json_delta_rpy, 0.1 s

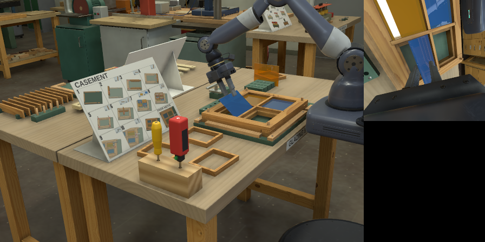R 472 182 116, -48 1 -88, -88 -1 48, 27. Base. Camera -342 1530 642, 58 -73 -38, -79 -61 -4

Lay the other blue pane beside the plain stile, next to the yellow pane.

{"arm": {"position": {"x": 4.1, "y": -0.5, "z": -6.8}}}
